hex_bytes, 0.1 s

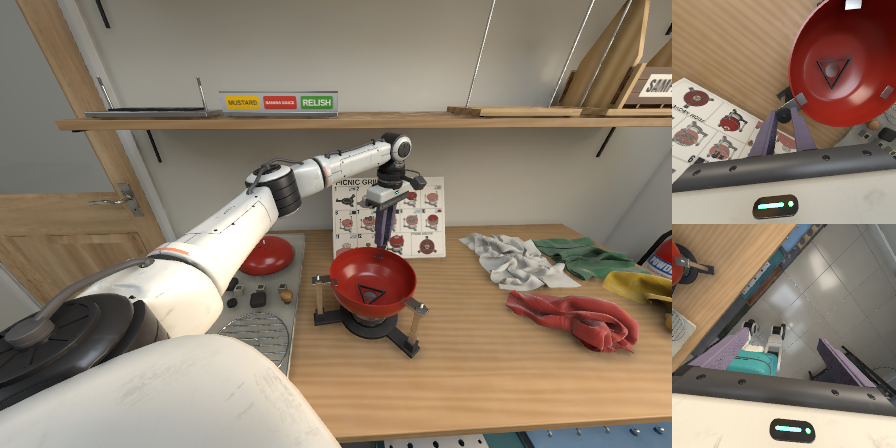R 308 123 -43, 0 100 0, 64 0 -77, 128. L 137 364 548, 0 100 0, -73 0 -68, 25. Base. Head 50 30. Camera 1381, 0 50 87, 100 0 0

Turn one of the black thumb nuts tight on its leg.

8008008008008008000008008008008037FE87BDE4800800800800800
